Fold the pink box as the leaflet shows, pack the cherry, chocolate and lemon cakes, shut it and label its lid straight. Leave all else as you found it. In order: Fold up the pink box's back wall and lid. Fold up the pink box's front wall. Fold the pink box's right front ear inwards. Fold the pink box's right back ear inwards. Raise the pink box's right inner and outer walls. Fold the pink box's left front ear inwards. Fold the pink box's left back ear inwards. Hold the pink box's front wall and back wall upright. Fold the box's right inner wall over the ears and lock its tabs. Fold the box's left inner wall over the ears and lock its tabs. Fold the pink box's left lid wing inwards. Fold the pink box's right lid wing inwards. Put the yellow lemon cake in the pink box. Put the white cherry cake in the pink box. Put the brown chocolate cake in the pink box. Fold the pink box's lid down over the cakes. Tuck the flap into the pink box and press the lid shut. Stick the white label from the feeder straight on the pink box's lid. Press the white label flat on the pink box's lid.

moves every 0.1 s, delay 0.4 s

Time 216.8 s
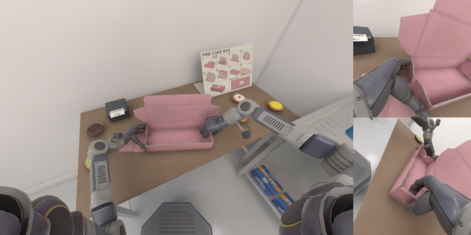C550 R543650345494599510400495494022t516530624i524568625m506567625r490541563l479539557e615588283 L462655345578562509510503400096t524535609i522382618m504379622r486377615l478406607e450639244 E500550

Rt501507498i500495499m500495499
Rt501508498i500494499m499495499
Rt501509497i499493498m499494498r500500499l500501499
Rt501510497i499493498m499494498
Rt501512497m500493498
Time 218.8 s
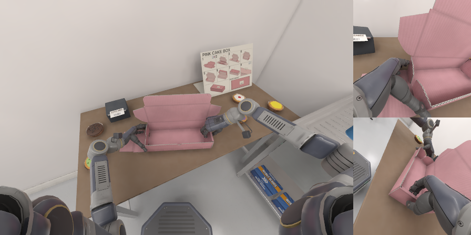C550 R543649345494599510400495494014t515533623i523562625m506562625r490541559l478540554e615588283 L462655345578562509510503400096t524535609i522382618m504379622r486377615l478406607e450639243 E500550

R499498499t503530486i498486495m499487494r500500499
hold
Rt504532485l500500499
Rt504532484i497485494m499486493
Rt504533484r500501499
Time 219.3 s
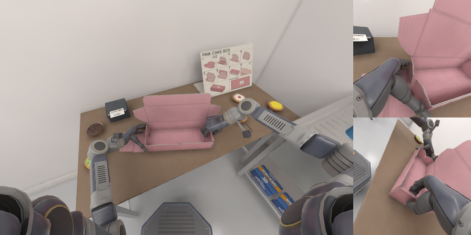C550 R543649345494599510400495494013t516533623i524562625m506561624r490542558l478541553e615588283 L462655345578562509510503400096t524535609i522382618m504379622r486377615l478406607e450639243 E500550

Rt504534483i497484494m499485493
Rt504535482i497483493m499484492
R499500500
Rt505536481r500500499l501501499
R499499500
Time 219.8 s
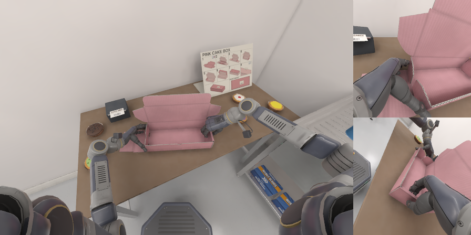C550 R544649345494599510400495494013t516534623i524562625m506562624r490542557l478541552e615588283 L462655345578562509509503400096t524535609i522382618m504379622r486377615l478406607e450639243 E500550

hold
hold
hold
hold
R498499499
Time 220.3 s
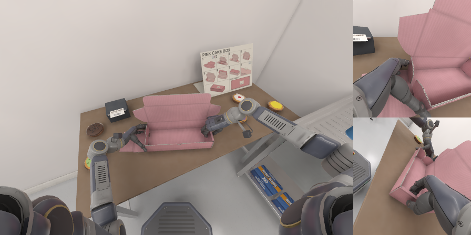C550 R544649345494599510400495493012t515534623i523562625m506561624r490543556l478542551e615588283 L462655345578562509510503400096t524535609i522382618m504379622r486377615l478406607e450639243 E500550

hold
hold
hold
R497508499t505531483i499489496m500490495
R498517499
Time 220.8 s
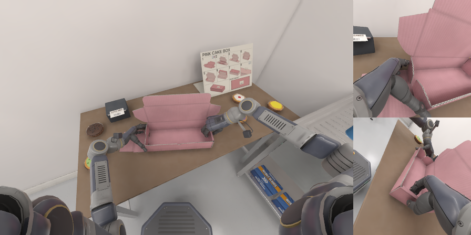C550 R544649345494599510400495493009t515535623i522560624m506559623r490543556l479542551e615588283 L462655345578562509510503400096t524535609i522382618m504379622r486377615l478406607e450639243 E500550

R498517500
R497518499i498487494m499489494e496506502
R497520499
R497522499 Li502504502
R498521499
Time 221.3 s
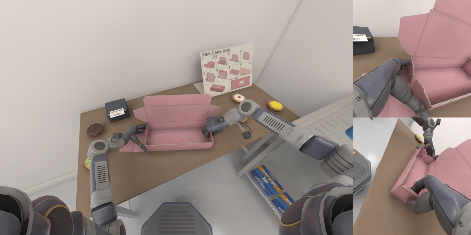C550 R544651346494599510400495494003t515539622i523557623m506557622r490543556l479542551e615589283 L461655346578562509510503400096t524535610i522381618m504379622r486377615l477405607e450639244 E500550

R498519499
hold
hold
hold
hold
